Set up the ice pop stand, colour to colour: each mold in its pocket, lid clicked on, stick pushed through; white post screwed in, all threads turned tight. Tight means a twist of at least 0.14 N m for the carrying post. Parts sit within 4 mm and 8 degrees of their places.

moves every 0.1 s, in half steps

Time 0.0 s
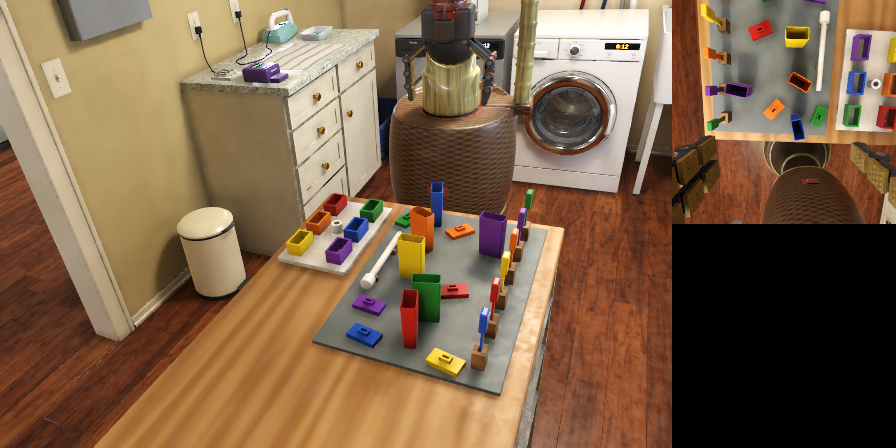C532 R547596510500600501407500536132e565486606

R499496502
B501504500
B503515500
R502498501 B506529500
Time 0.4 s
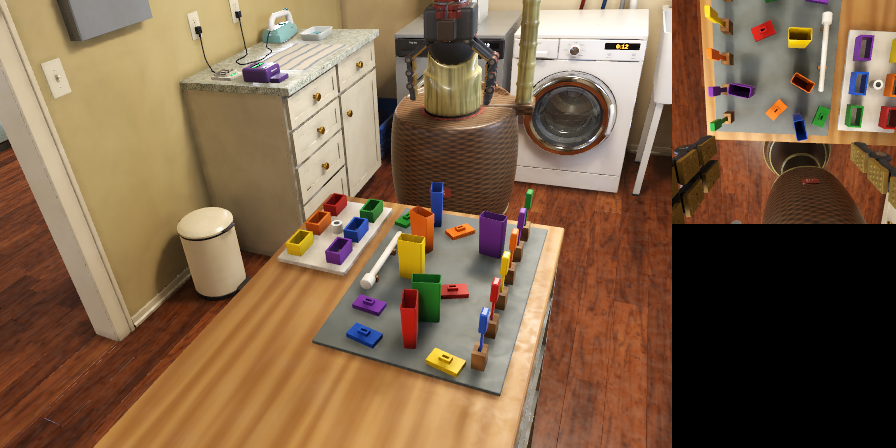C532 R549595509501600501407501536132e567486604

B509542500
B511551500
B512556500
B513557500
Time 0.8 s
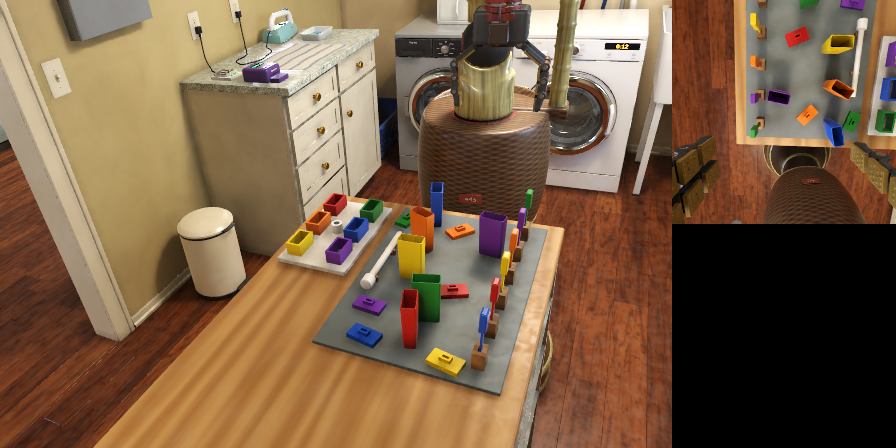C532 R570596495500600501407500536132e585486592

B512553500
B510545500
B507535500
B504522500
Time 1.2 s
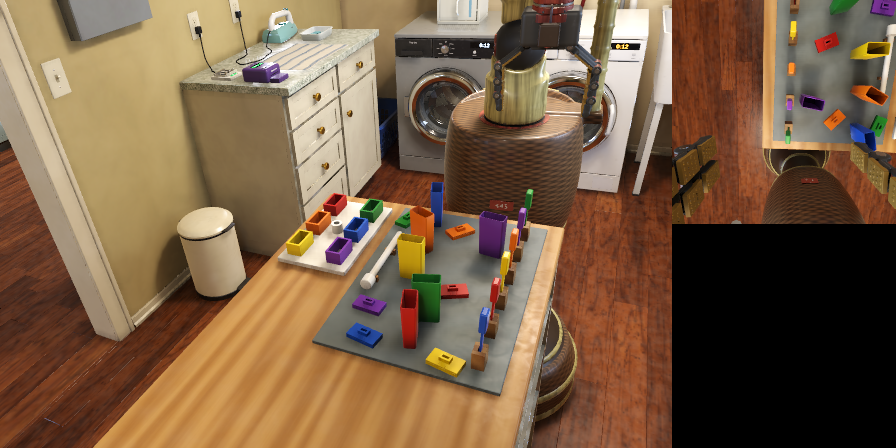C532 R586596485500600501407500536132e602486582

hold
hold
hold
hold
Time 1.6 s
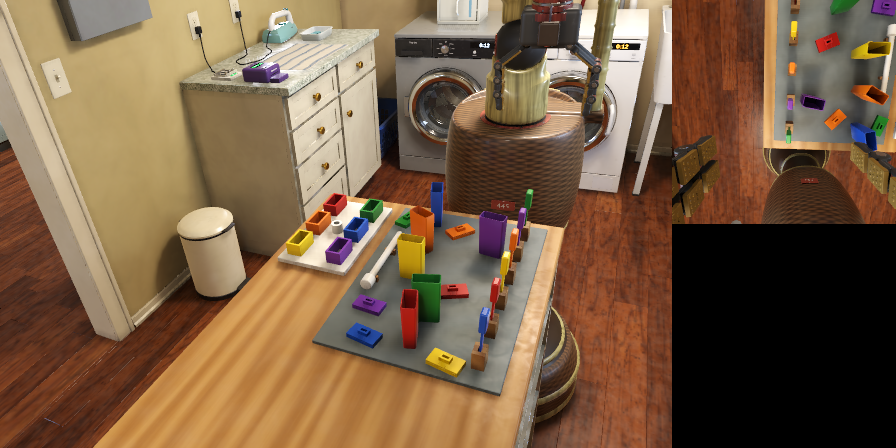C532 R585595485501600501407500536132e604486581

hold
hold
hold
hold
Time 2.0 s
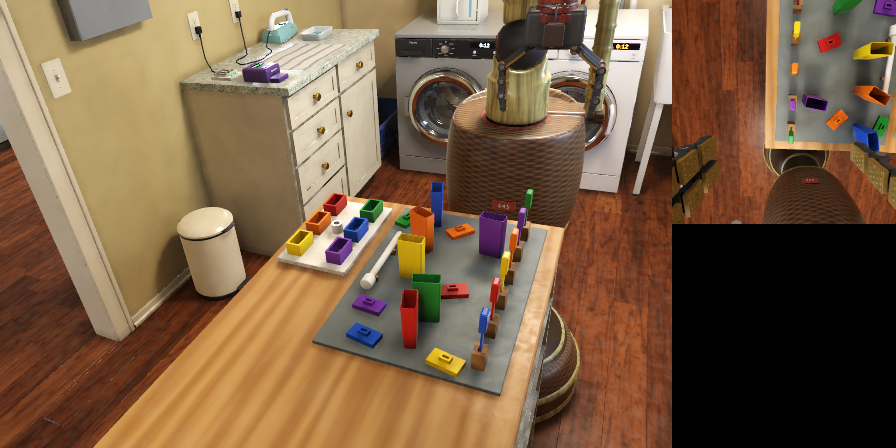C532 R586596485500600501407500536132e604486580

R471512483500498500460
R443528457500496500460
R422542438500496500460
R409546429498496501500
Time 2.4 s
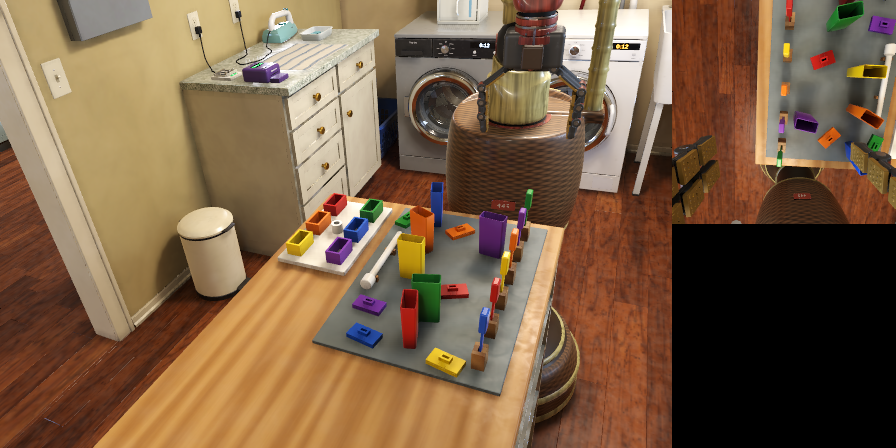C532 R573603474501600502406500534131e599489569

R405548428498494501500
R408546431499492502460
R408544431497492503460
R407546429497492503460
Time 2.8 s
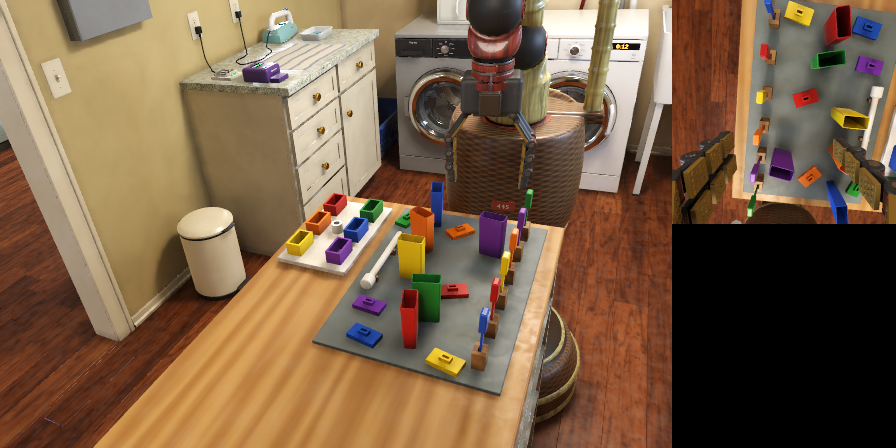C532 R553614458501600502404501529099e588499549

R405548430497494503460
R407548427497494503460
R407546427496492501460
R407546427496492501466
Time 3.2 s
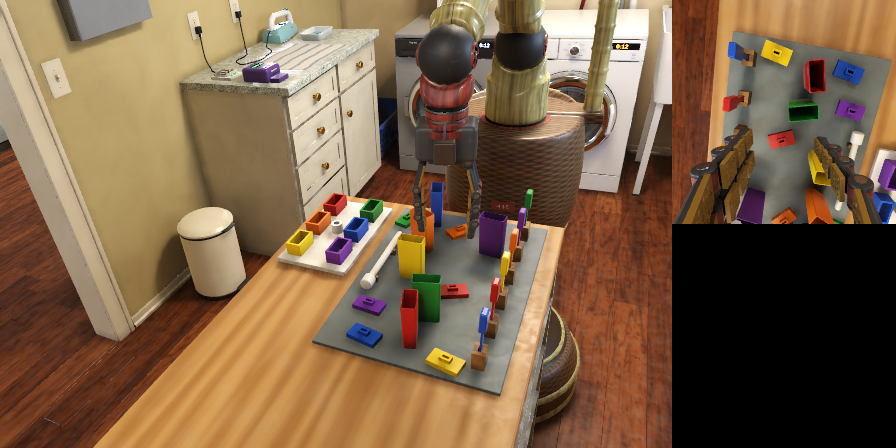C532 R533625441501600501403501523063e576513532

R410554430499494502500
R417558437499496502500
R443562457497496503500
R469554477
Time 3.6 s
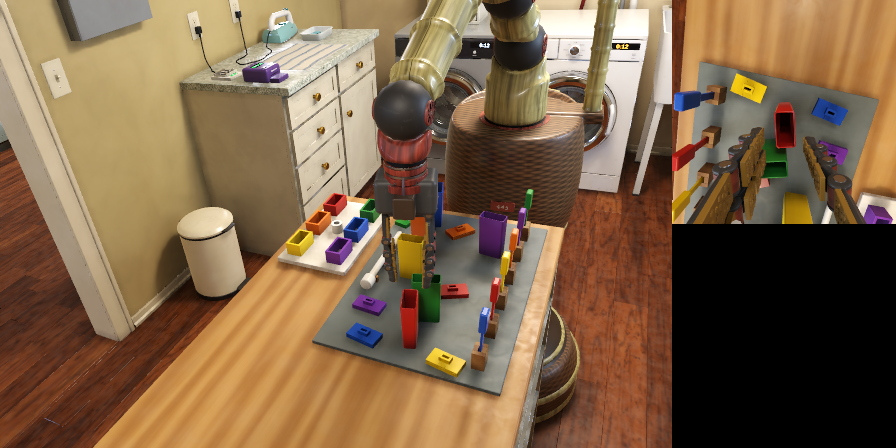C532 R517639429501600502402501520042e564533518

R490528494
hold
R503494503498500501500
R501498502
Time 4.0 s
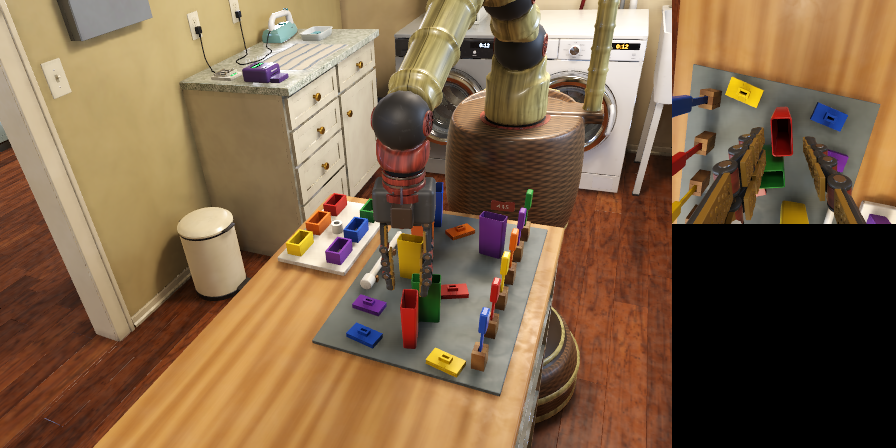C532 R517641429500600500402500520042e563535517

hold
R500502500
R504516501
R504532501
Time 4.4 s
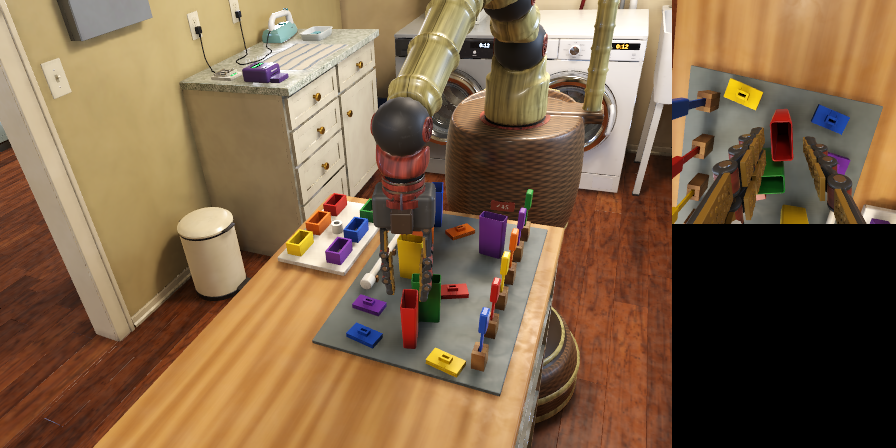C532 R517643429500600500402500520042e563536517

R504540501
R502538501
R501528504
R501516504
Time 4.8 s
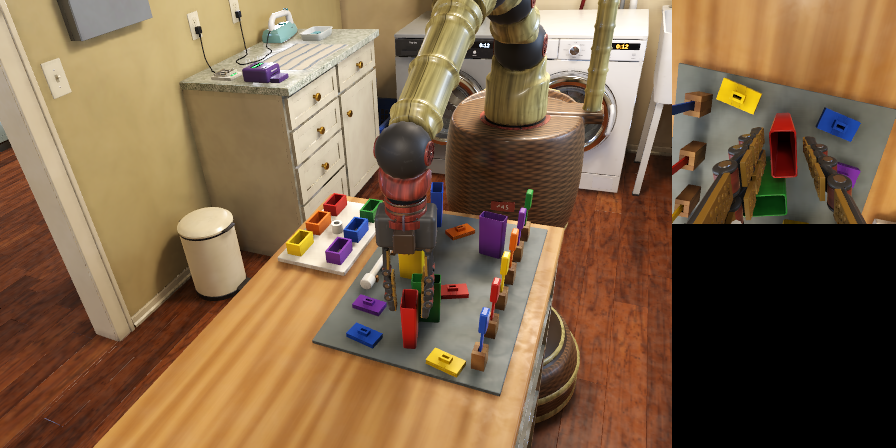C532 R517652428501600501402500520042e562540515

R501506502
hold
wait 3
R501496504
R502494506
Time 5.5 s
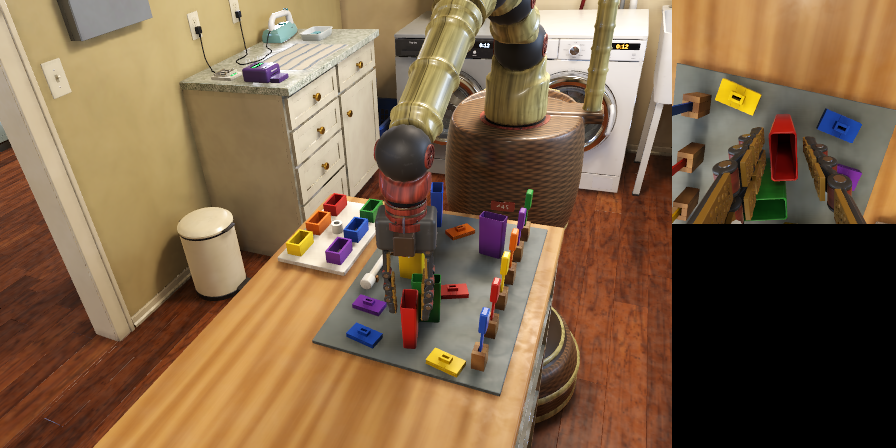C532 R517653428500600500402500520042e562540515

hold
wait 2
R501496502500500500479
hold
hold
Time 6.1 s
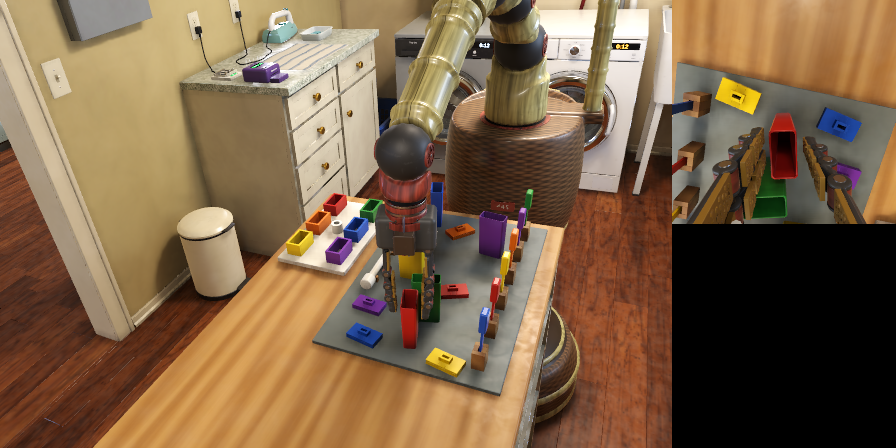C532 R517653429500600501402500520042e562540515

hold
hold
hold
hold
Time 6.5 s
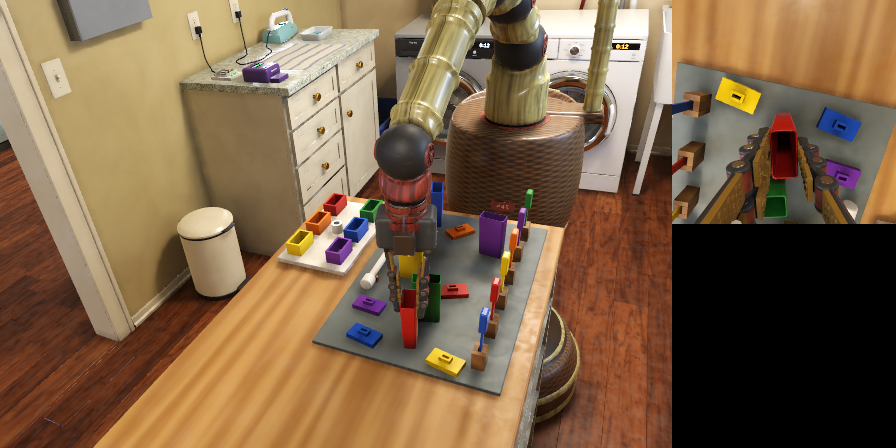C532 R517653429500600501402500520026e562540515

hold
R501478504
R501442504500500500494
R499404504
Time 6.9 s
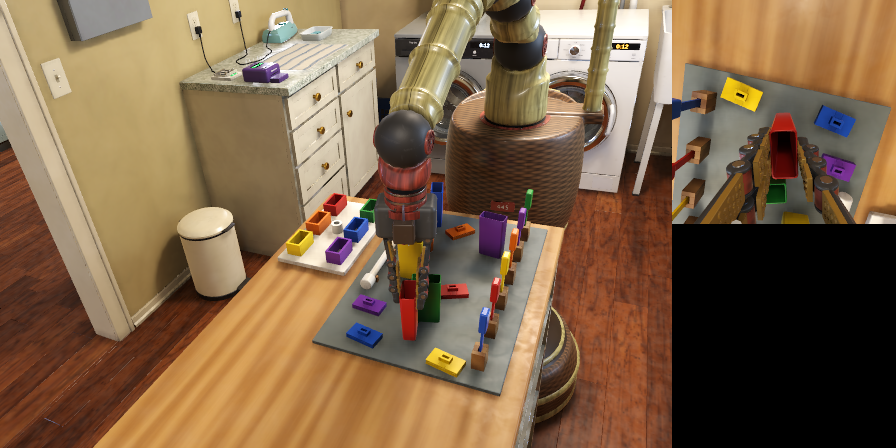C532 R517645429500600500402500520026e563537516

R498378509
R498368515
R494368526
R490374540502502499500
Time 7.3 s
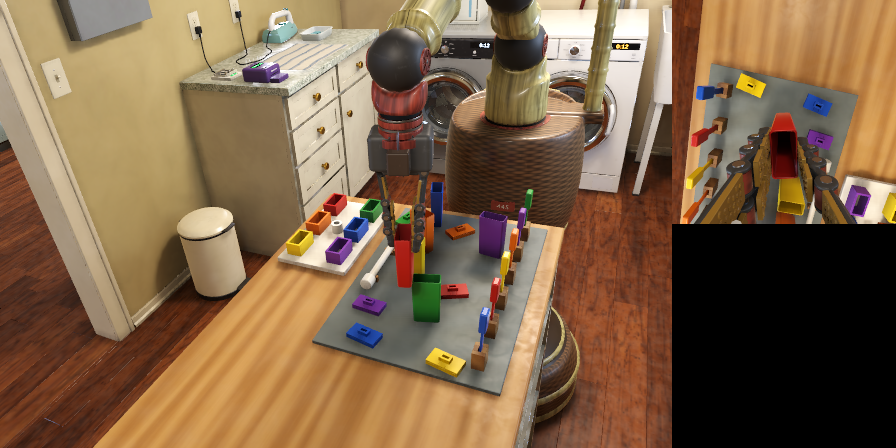C532 R516617433500600500402500520026e565526523

R484382558502504499500
R477400580500506500500
R471424603500506500500
R467454618501506498500
